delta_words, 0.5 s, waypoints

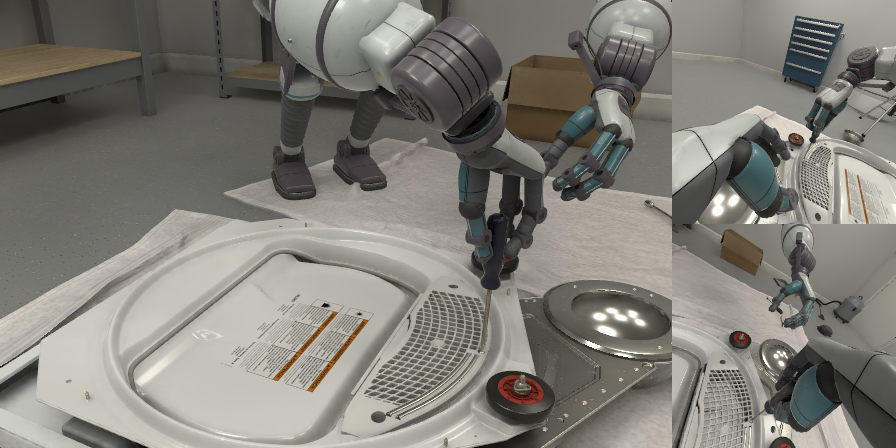R 197 334 682, 2 100 -1, 85 -1 53, 14, tips 21 40 153, 33 76 154, 8 73 154. L 332 317 875, -69 70 -17, -24 0 97, 46, tips 21 -25 153, 34 -91 155, 9 -92 154. Camera 600, 0 41 91, 100 0 0

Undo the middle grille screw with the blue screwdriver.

R left 3 up 8 away 1 cw 18 close 14t501518495i497486495m500493497 L down 1 near 1 tipaway 0 close 1t500501500i500500500m500500500
